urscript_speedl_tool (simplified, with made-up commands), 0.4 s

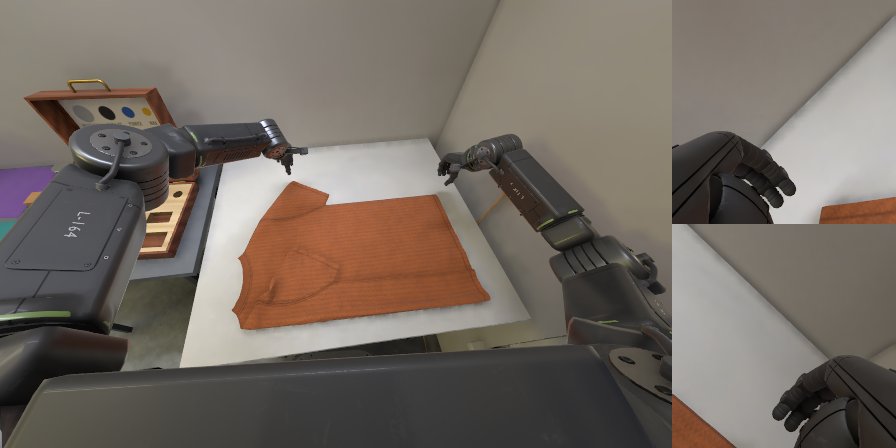R 344 512 516, 0 100 0, -13 0 99, 29, tips 13 19 104, 18 60 105, 3 60 105, -11 62 102, -23 63 92. L -154 512 565, 0 100 -1, 8 -1 -100, 30, tips 12 -18 104, 18 -61 106, 3 -60 105, -10 -61 103, -23 -63 91. Base. Head -3 56. Camera 1414, 0 83 55, 100 0 0

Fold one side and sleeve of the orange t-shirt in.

right: speedl(in_tool([0.000, -0.001, 0.041, 0.00, 0.00, 0.00]), a=5)
right: rq_move(163)
right: set_thumb([0.000, 0.000, 0.000])
right: set_index([0.000, 0.000, 0.000])
right: set_middle([0.000, 0.000, 0.000])
right: set_ring([0.000, 0.000, 0.000])
right: set_little([0.000, 0.000, 0.000])
left: speedl(in_tool([-0.001, 0.001, 0.041, 0.00, 0.00, 0.00]), a=5)
left: rq_move(160)
left: set_thumb([0.000, 0.000, 0.000])
left: set_index([0.000, 0.000, 0.000])
left: set_middle([0.000, 0.000, 0.000])
left: set_ring([0.000, 0.000, 0.000])
left: set_little([0.000, 0.000, 0.000])
set_base([0.000, 0.000, 0.000])
set_head([0.00, 0.00])
